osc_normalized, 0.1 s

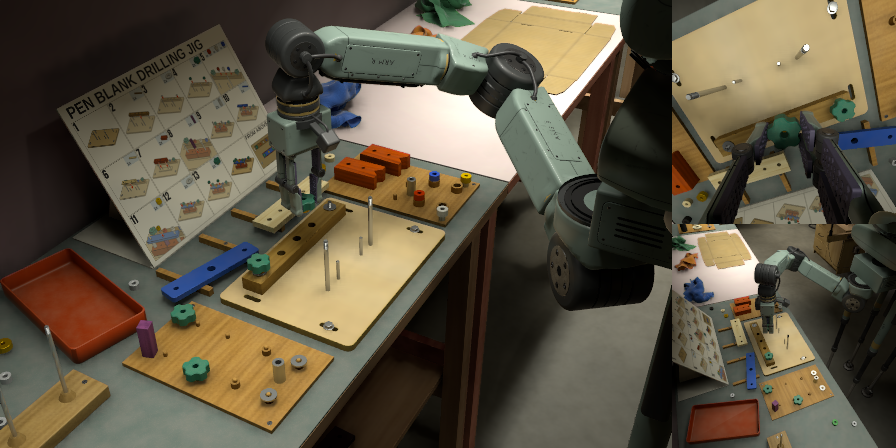R 685 22 988, 0 0 -100, 36 93 0, 34. Base. Camera 58 920 1668, 44 -70 -56, -86 -52 -3

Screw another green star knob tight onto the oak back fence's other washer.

[0.035, -0.139, 0.002, -0.001, -0.005, 0.206, 1.00, 0.000, 0.000, 0.000]
